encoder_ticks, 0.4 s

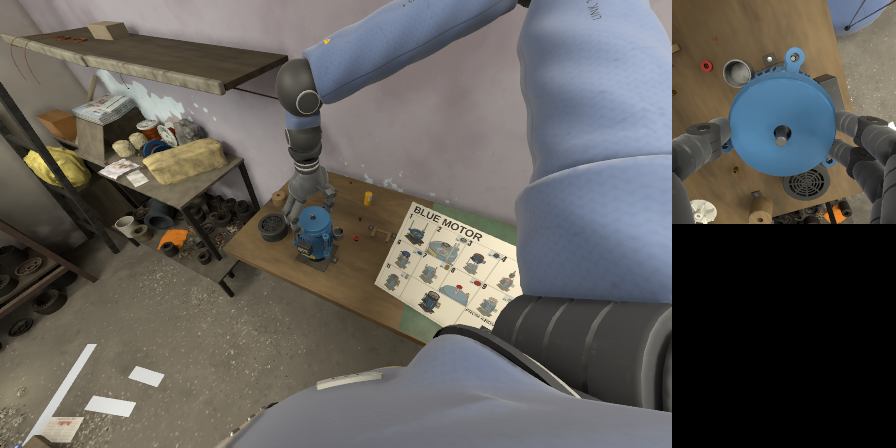R joints 118 33 -118 128 -66 11 71, 595 -123 203, 1 1 -100, -35 94 0, 94, tips 0 -61 176, 15 55 178, -15 55 178. Torso joints 750. Base. Head -20 49. Camera 130 -32 712, 61 -22 -76, -34 -94 0
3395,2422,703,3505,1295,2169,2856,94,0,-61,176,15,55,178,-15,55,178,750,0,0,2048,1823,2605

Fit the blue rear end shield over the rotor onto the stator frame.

3385,2422,699,3505,1298,2157,2855,79,0,-33,174,15,34,176,-15,32,176,750,0,0,2048,1824,2604
